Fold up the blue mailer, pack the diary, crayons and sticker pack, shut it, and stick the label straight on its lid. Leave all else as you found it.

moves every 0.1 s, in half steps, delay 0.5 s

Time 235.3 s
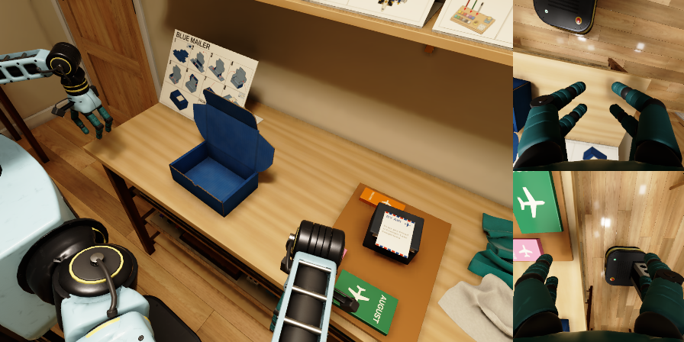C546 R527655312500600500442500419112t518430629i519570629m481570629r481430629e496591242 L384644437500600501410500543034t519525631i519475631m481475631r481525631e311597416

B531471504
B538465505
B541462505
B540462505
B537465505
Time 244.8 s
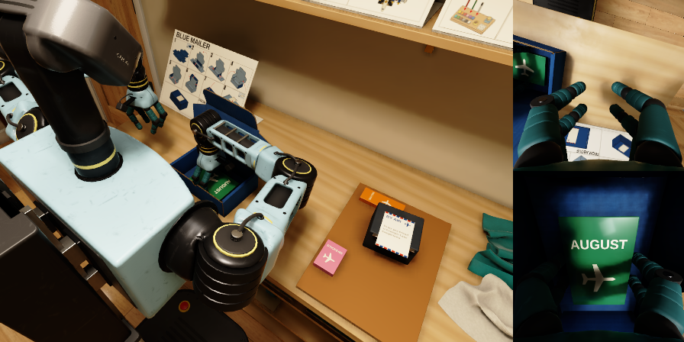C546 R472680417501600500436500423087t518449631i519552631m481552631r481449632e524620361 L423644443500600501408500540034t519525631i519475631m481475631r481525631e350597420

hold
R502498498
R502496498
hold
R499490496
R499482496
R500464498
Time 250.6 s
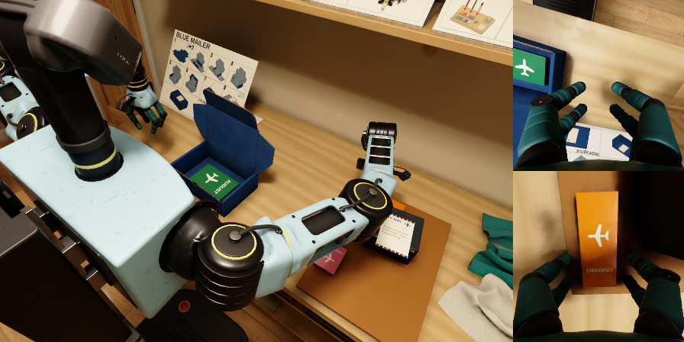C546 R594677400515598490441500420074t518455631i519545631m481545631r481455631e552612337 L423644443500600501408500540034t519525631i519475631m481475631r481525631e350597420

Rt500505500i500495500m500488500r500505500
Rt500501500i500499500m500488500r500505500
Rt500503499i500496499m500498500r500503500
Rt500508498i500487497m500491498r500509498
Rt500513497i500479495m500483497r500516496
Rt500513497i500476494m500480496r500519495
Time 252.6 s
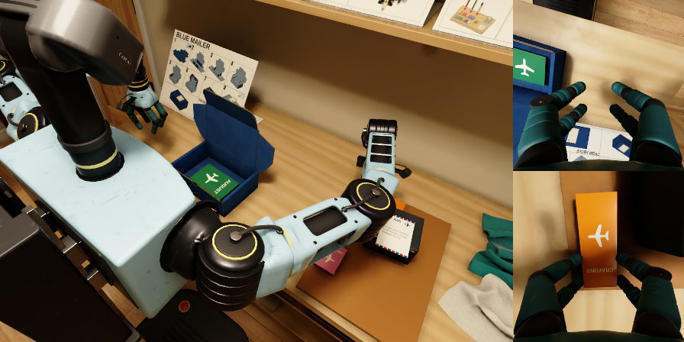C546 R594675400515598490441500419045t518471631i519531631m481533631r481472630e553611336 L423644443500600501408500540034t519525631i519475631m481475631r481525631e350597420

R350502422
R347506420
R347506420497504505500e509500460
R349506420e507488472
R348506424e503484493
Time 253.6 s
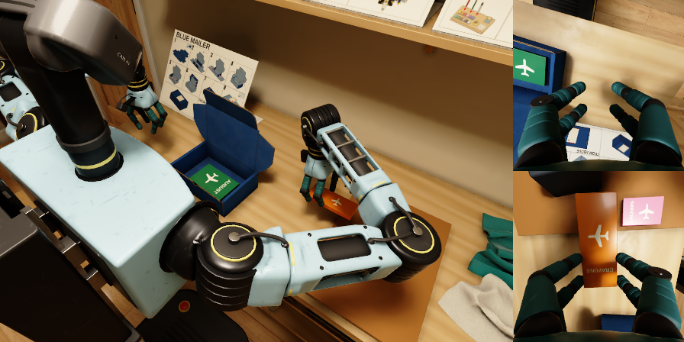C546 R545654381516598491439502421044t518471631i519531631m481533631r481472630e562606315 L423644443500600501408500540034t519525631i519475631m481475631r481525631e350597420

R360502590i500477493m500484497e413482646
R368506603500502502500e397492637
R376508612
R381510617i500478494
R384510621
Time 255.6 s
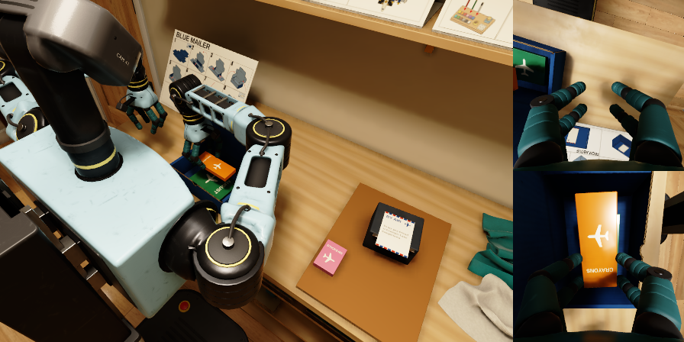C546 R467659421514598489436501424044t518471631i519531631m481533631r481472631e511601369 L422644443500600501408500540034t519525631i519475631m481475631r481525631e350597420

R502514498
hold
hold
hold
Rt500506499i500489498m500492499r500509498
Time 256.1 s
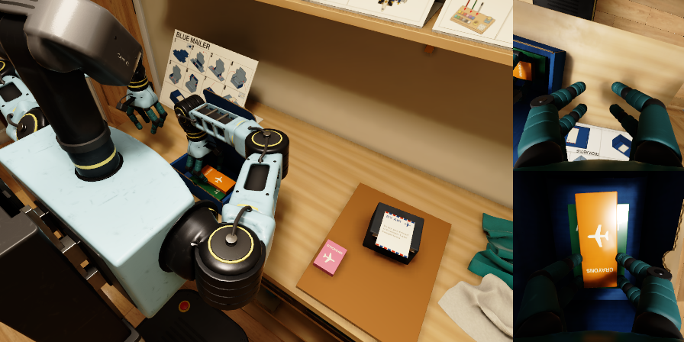C546 R467673421513599489435500424044t518471631i519531631m481533631r481472631e510608369 L423644443500600501408500540034t519525631i519475631m481475631r481525631e350597420

Rt500501500i500501500m500501500r500500501
Rt500498500i500502500m500502500r500498500
Rt500496500i500504500m500504500r500496500
R499500496t500492500i500506500m500506500r500491500
Rm500507500r500490500
Ri500503500m500507500r500490500
Rm500505500r500492500
Rr500496500
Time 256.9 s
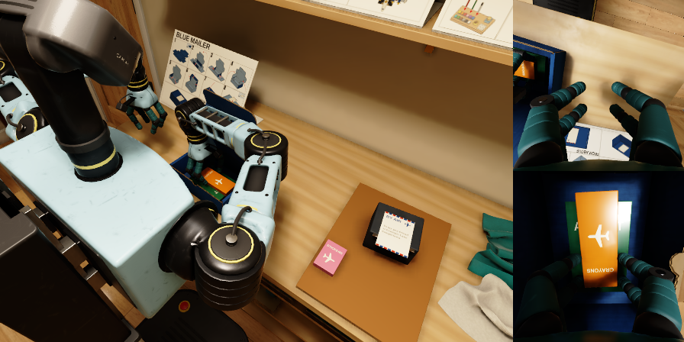C546 R467676421513599490435500424048t518470631i519533631m481535631r481471631e510609369 L423644443500600501408500540034t519525631i519475631m481475631r481525631e350597420

R502498498m500500501r500501500
Rm500496500
R502496498m500495500r500503500
R500490498
R500482498m500497500
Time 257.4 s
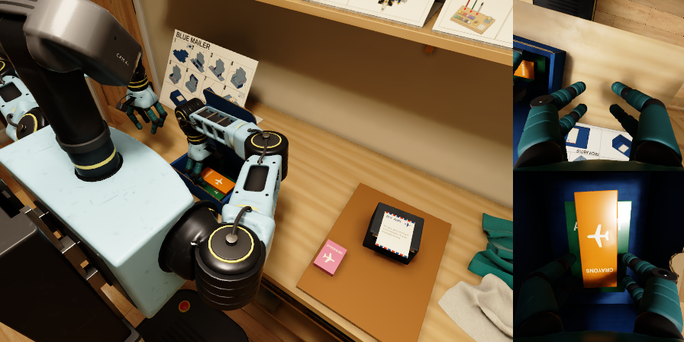C546 R467676420513599490435500424061t518462631i519538631m481542631r481459631e510609369 L423644443500600501408500540034t519525631i519475631m481475631r481525631e350597420

R499464496
R501438496
R501420496
R502414498
R500430498
R500456498
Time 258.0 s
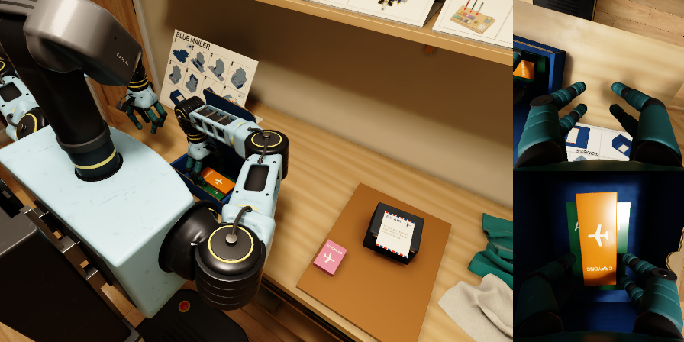C546 R467674421513599490436500424061t518462631i519538631m481538631r481461631e510608369 L423644443500600501408500540034t519525631i519475631m481475631r481525631e350597420

R499480496
hold
hold
hold
hold
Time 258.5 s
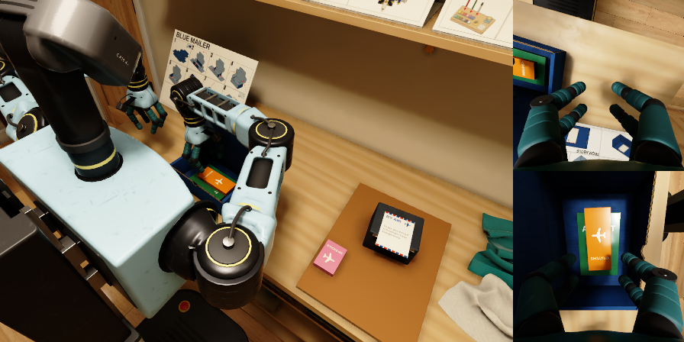C546 R468660420513599490435501424061t518462631i519538631m481538631r481461631e512601369 L423644443500600501408500540034t519525631i519475631m481475631r481525631e350597420

hold
R533496459500506500500t500488500i500512500m500512500r500489500
R567494423500512500500t500485500i500515500m500515500r500485500
R596490393500518500500r500487500
R604488381498520500500
R604488379498522500500
R604488381498522500500i500501500
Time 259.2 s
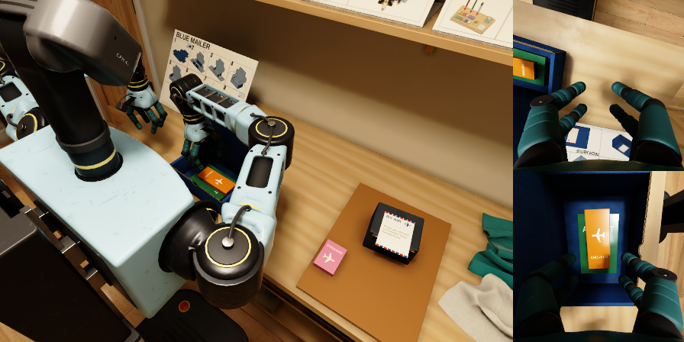C546 R468658420513599490435500424061t518461631i519539631m481538631r481461631e512600369 L422644443500600501408500540034t519525631i519475631m481475631r481525631e350597420

R607490383498530500500
R612492388496538499500
R617494395496554499500
R623496405496566501500
R624498410498578500500
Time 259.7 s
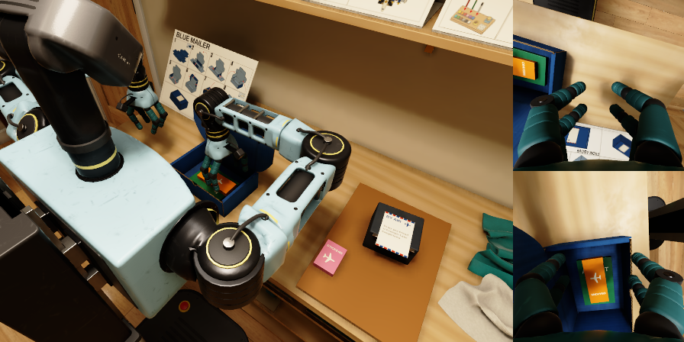C546 R485656401511599490427501431090t518447631i519553631m481552631r481447631e536600357 L423644443500600501408500540034t519525631i519475631m481475631r481525631e350597420

R625500414498582500500
R623500417502584498500
R623500419506584497500
R623498419511582496500
R623498417515582495500
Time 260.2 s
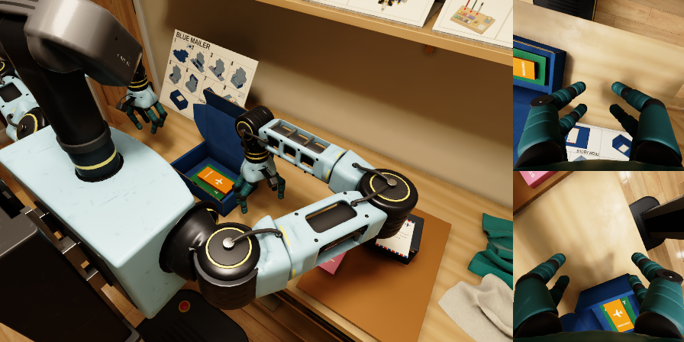C546 R510655377506599486408500461090t518447631i519553631m481553631r481447631e557600332 L423644443500600500408500540034t519525631i519475631m481475631r481525631e350597420

R621498417519582492500
R614498422519578492500
R581500443513556494500
hold
hold
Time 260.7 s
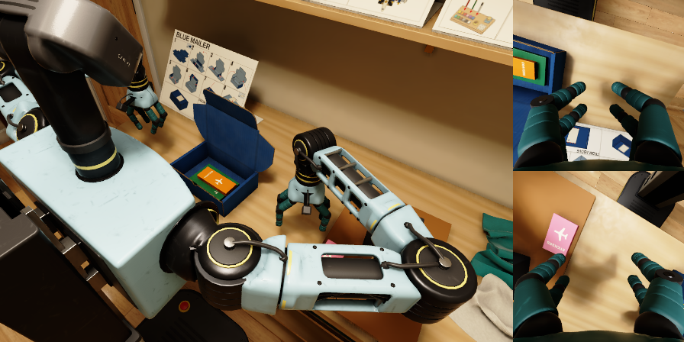C546 R536655361498599490402501520090t518447631i519553631m481553631r481447631e563600298 L423644443500600501408500540034t519525631i519475631m481475631r481525631e350597420

R504498497
hold
hold
R500534498500502500500
R498572500
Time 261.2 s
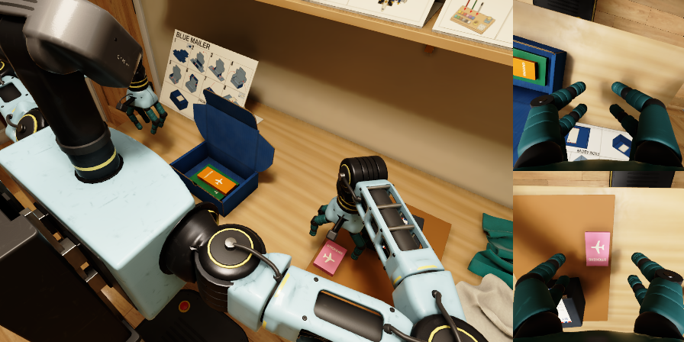C546 R553655349500600500419499558090t518447631i519553631m481553631r481447631e557599273 L423644443500600501408500540034t519525631i519475631m481475631r481525631e350597420

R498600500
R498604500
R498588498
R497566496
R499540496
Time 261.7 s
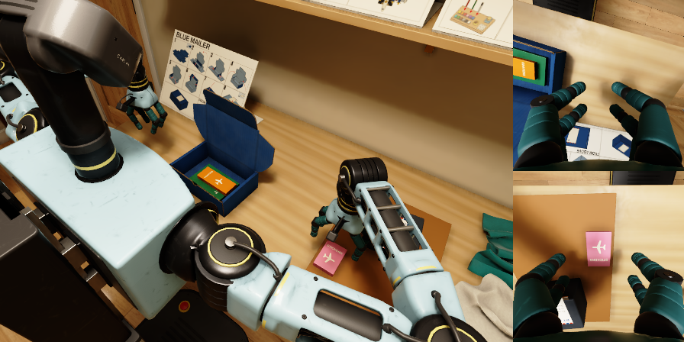C546 R554657349500600500419500559090t518447631i519553631m481553631r481447631e557599272 L423644443500600501408500540034t519525631i519475631m481475631r481525631e350597420

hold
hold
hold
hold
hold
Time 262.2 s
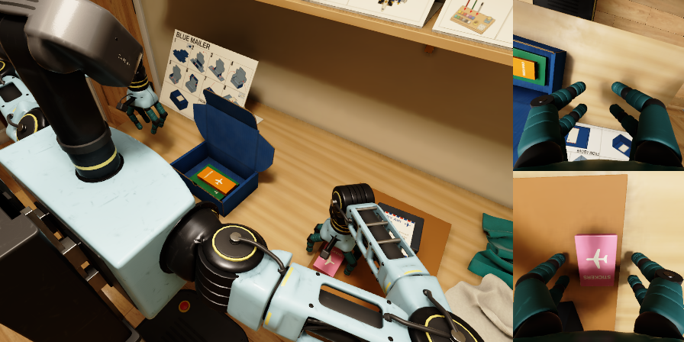C546 R554676349500600500420500559090t518447631i519553631m481553631r481447631e558603275 L423644443500600501408500540034t519525631i519475631m481475631r481525631e350597420

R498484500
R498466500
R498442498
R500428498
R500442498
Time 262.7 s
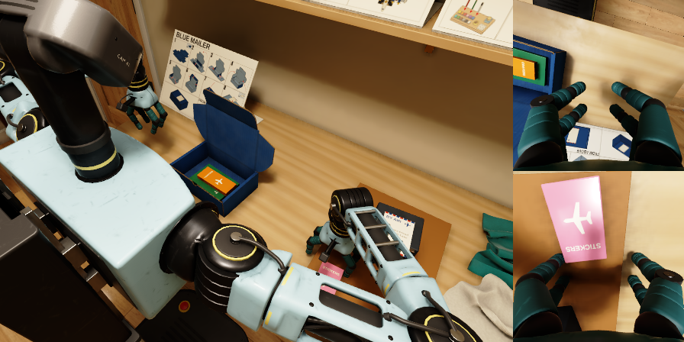C546 R554677349500600500420500559090t518447631i519553631m481553631r481447631e558603275 L423644443500600501408500540034t519525631i519475631m481475631r481525631e350597420

R500466498498500500500
hold
hold
hold
hold
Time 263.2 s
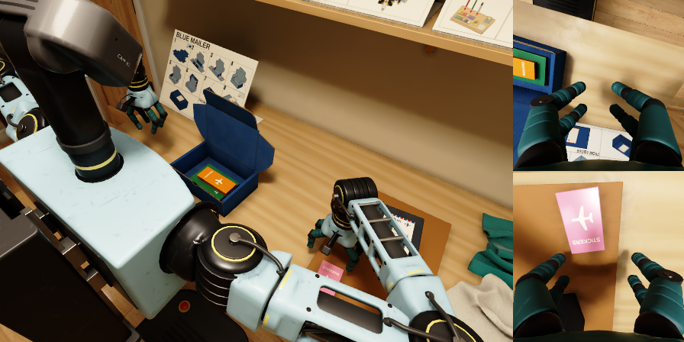C546 R554670349500600500420500559090t518447631i519553631m481553631r481447631e557602273 L423644443500600501408500540034t519525631i519475631m481475631r481525631e350597420

R496492491500474500500t500489500i500511500m500512500r500489500
R493486483500448500500t500485499i500514499m500515499r500485499
R491482475500428500500t500488499i500512499
R491482473500420500500r500494499
R491482471500418500500
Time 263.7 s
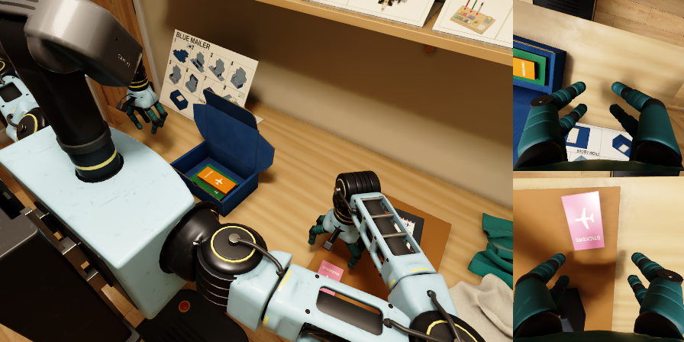C546 R554665349500600500420500559090t518447631i519553631m481553631r481447631e557601273 L423644443500600501408500540034t519525631i519475631m481475631r481525631e350597420

R491482473500418500500
R491482473500418500500
R491482473500418500500
R491482473500418500500
R489482472500418500500
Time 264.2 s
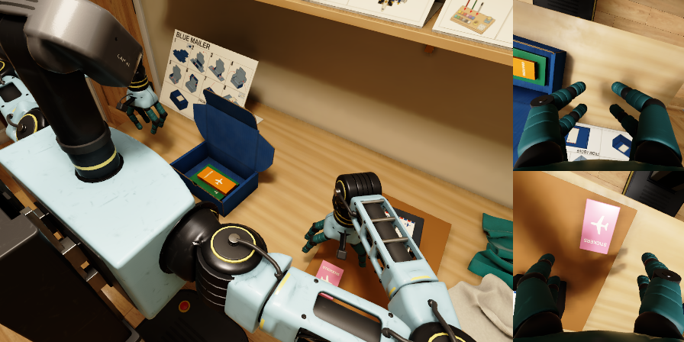C546 R552663345500600500403500522112t518432630i519567630m481567630r481433630e555600270 L423644443500600501408500540034t519525631i519475631m481475631r481525631e350597420

R489482472500418500500
R491480471500418500500
R491480473500418500500e481500475 Le500498500
R491482475500422500500e482502477
R493488483500444500500
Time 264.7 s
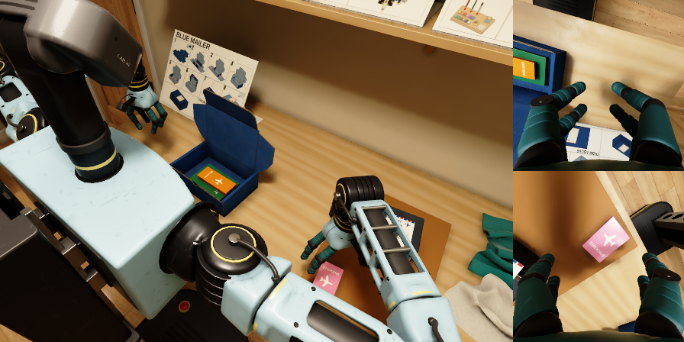C546 R551659340500600500407500463112t518432630i519568630m481568630r481433630e552598264 L423644443500600501408500540034t519525631i519475631m481475631r481525631e350597420

R496494489
hold
hold
hold
hold
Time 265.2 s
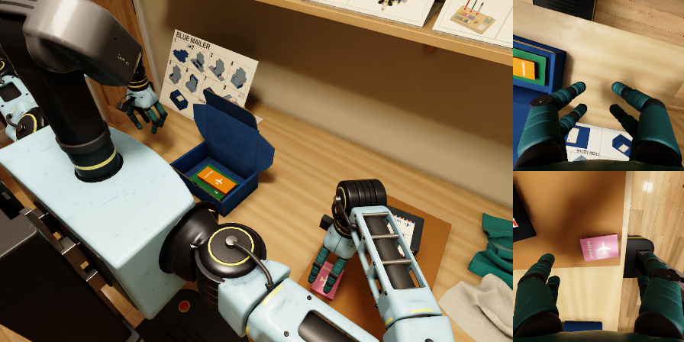C546 R549655335500600501443500418112t518432630i519568630m481568630r481433630e547597258 L423644443500600501408500540034t519525631i519475631m481475631r481525631e350597420

R500536500500502500500
R502572500500504500500
R502600500
R500604498
R497590496
R497568496
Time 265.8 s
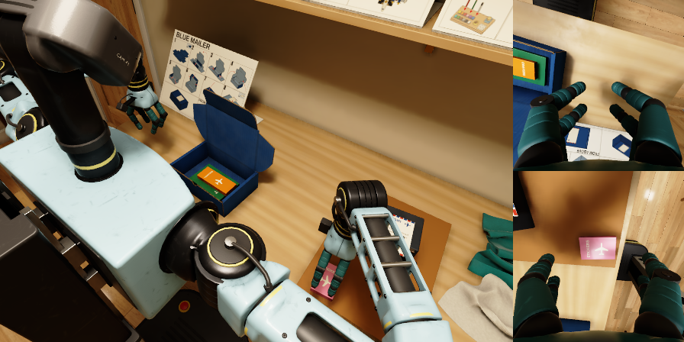C546 R549655334500600500450500414112t518432630i519568630m481568630r481433630e546597257 L423644443500600501408500540034t519525631i519475631m481475631r481525631e350597420

R497540496
R500518498
hold
hold
hold
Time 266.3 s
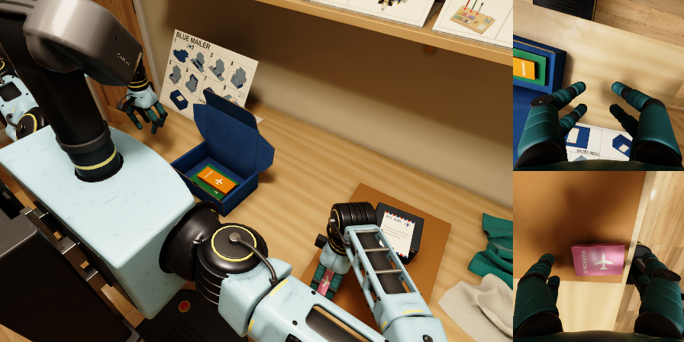C546 R549672334499600500448499414112t518432630i519567630m481568630r481433630e549598260 L423644443500600501408500540034t519525631i519475631m481475631r481525631e350597420

Rt500505501i500495501m500495501r500504501
Rt500511501i500489501m500489501r500510501
Rt500513501i500487501m500488501r500513501
Rt500512500i500488500m500487500r500513500
Rt500512500i500489500m500488500r500512500
Rt500507500i500494500m500493500r500507500
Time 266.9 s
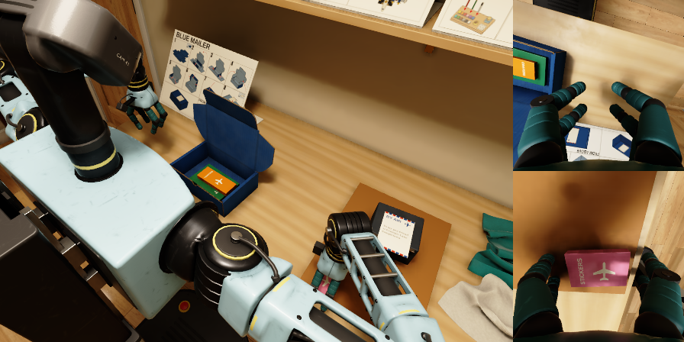C546 R549677334500600500448500414112t518432630i519567630m481568630r481433630e550599261 L423644443500600501408500540034t519525631i519475631m481475631r481525631e350597420

Rt500504501i500494501m500494501r500506501
Rt500508501i500486501m500486501r500513501
Rt500514500i500478500m500478500r500521500
hold
hold
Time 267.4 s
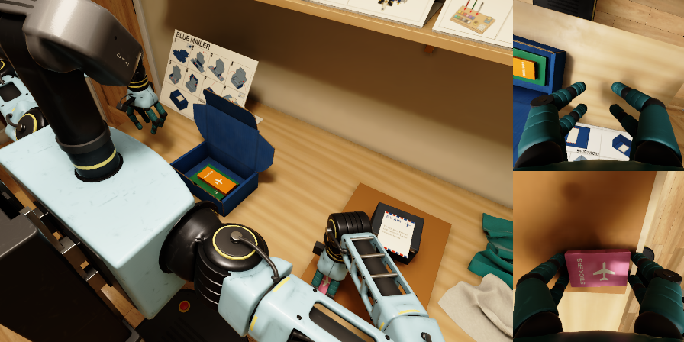C546 R549677334500600500448500414086t518449631i519552631m481552631r481448631e550599261 L423644443500600501408500540034t519525631i519475631m481475631r481525631e350597420

hold
R498488498
R498470498
R498428498
R496390503
R482374515500490500500
R463382533498476500500
R436422560498456500500
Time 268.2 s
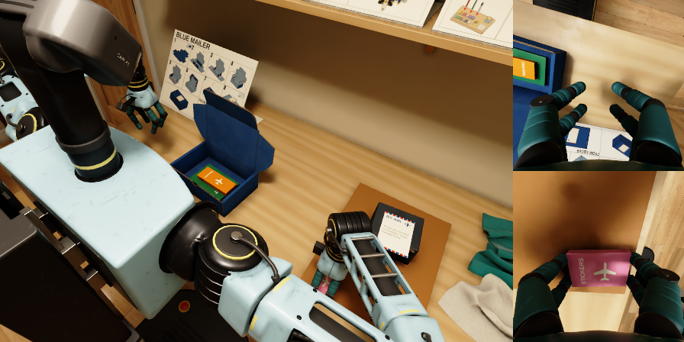C546 R549677334500600500448500414079t518453631i519548632m481548632r481453632e549599261 L423644443500600501408500540034t519525631i519475631m481475631r481525631e350597420

R414462585498440500500
R397490602500428500500e573510645 Le500500500
R389502607500424502500
R387504608500422502500
R385504606500422502500
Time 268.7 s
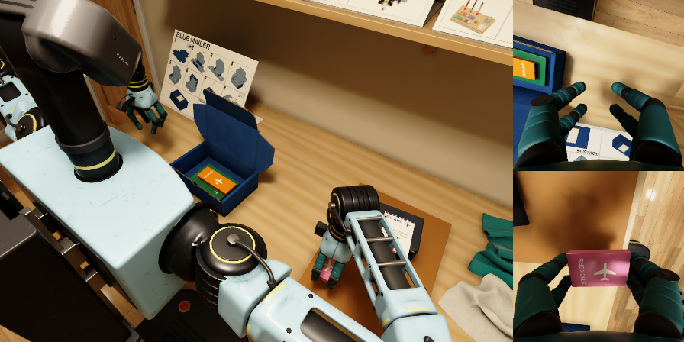C546 R548659335500600501450501413079t518453631i519548632m481548632r481453632e549597260 L423644443500600501408500540034t519525631i519475631m481475631r481525631e350597420

R385506606502422502500
R385506608502424502500e481506684
R385506608502426502500e463504675
R385506608502430502500e448500664
R385510606502444502500
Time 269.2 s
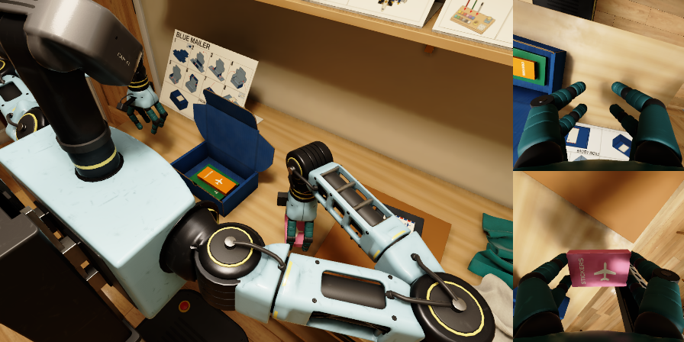C546 R527653357500600499499499400079t518453631i519548632m481548632r481453632e562599289 L423644443500600501408499540034t519525631i519475631m481475631r481525631e350597420

R385510606504458501500
R385512606504468501500
R385512604504472501500
R387512604504474501500
R392512599504478501500
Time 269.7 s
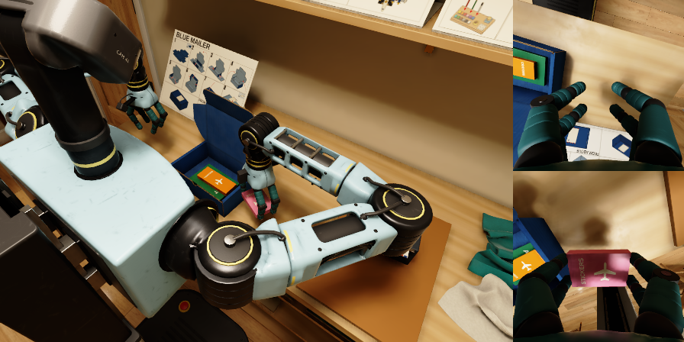C546 R504654380500600498551498414079t518453631i519548632m481548632r481453632e559601328 L423644443500600501408499540034t519525631i519475631m481475631r481525631e350597420

R423508569504484501500
R458504536
hold
hold
hold
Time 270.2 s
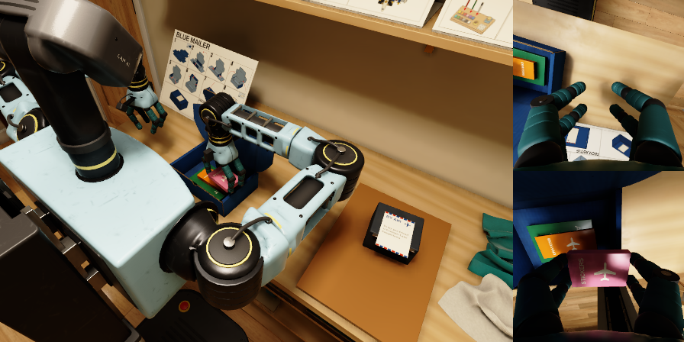C546 R480657402501600498571498430079t518453631i519548632m481548632r481453632e539602355 L422644443500600501408499540034t519525631i519475631m481475631r481525631e350597420

hold
R500544498
R502582498
R503586495
R504560497
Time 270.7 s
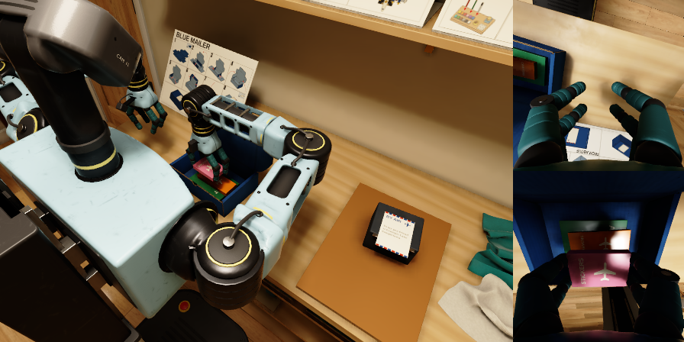C546 R471658411500600500576500435079t518453631i519548632m481548632r481453632e529602362 L423644443500600501408500540034t519525631i519475631m481475631r481525631e350597420

R502532498
R499516496
hold
hold
R502500498
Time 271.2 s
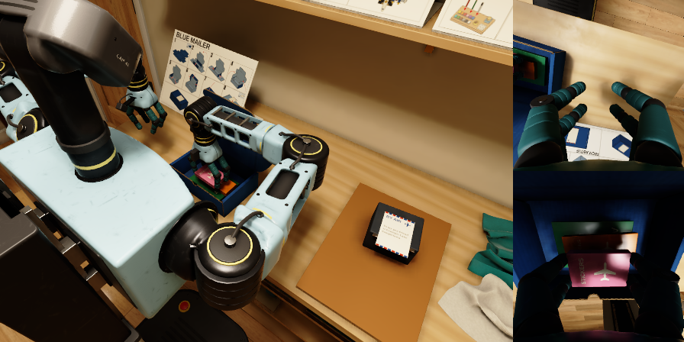C546 R471668412500600500576500435079t518453631i519548632m481548632r481453632e529607362 L422644443500600501408500540034t519525631i519475631m481475631r481525631e350597420

hold
hold
hold
hold
R502500498
hold
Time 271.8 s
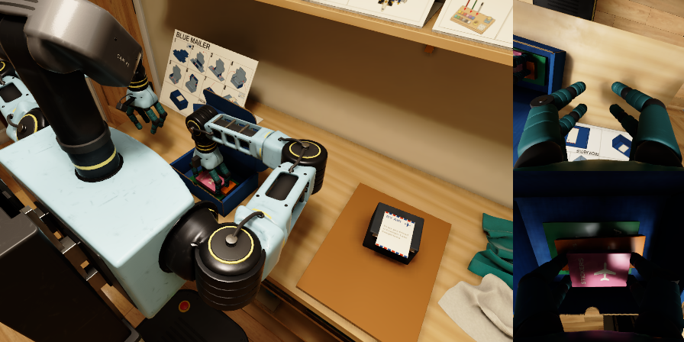C546 R471672411500600500576500435079t518453631i519548632m481548632r481453632e528609362 L422644443500600501408500540034t519525631i519475631m481475631r481525631e350597420

hold
Rt500506500i500490500m500490500r500509500
Rt500501500i500501500m500501500r500501500
Rt500498500i500502500m500502500r500498500
Rt500496500i500504500m500504500r500496500
Rt500493500i500506500m500506500r500493500
Rt500493500i500506500r500493500
Rt500496500i500503500m500503500r500496500
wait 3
R501496496
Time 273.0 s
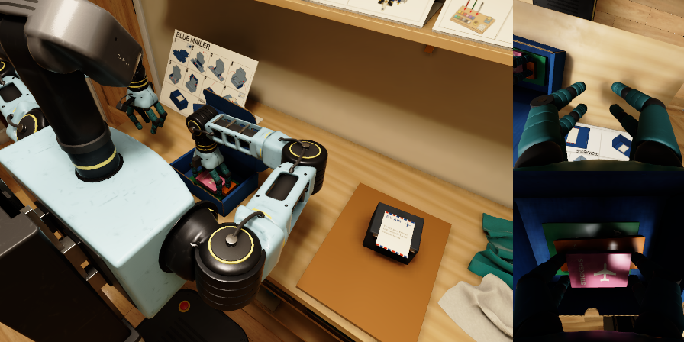C546 R471673411500600500576500435091t518447631i519554632m481554631r481448632e529609362 L423644443500600501408500540034t519525631i519475631m481475631r481525631e350597420

hold
R502490498
R500484498
R500464498
R500438498
R500426498
R502434498
R499454496
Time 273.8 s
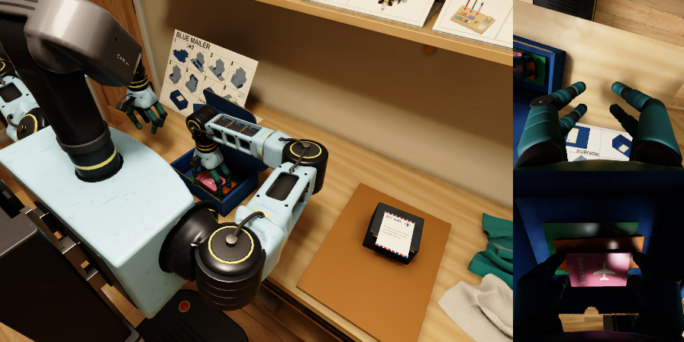C546 R471672411500600500576500435095t518444631i519555632m481555631r481445632e529609362 L423644443500600501408500540034t519525631i519475631m481475631r481525631e350597420

hold
hold
hold
hold
R527484457500508510500t500506500i500496500m500495500r500504500
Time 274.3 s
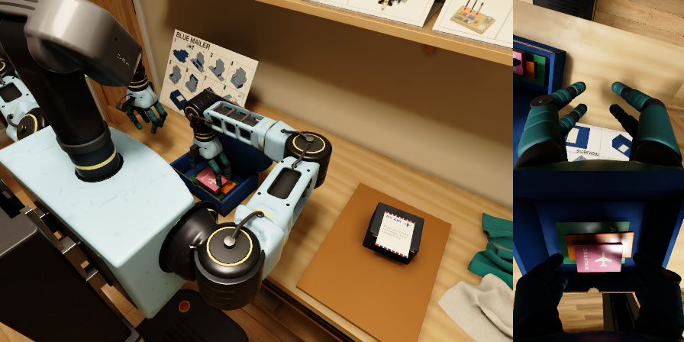C546 R471661411500600500576500435095t518444631i519555632m481555631r481445632e529603362 L423644443500600501408500540034t519525631i519475631m481475631r481525631e350597420

R556472417497518519500t500512500i500490500m500489500r500510500
R586464389497526529500t500512500m500489500
R601464384494530534500t500511500i500490500m500489500r500510500
R610466389493532538500t500512500i500490500m500489500r500510500
R615468394491534540500t500512500i500490500m500489500r500510500
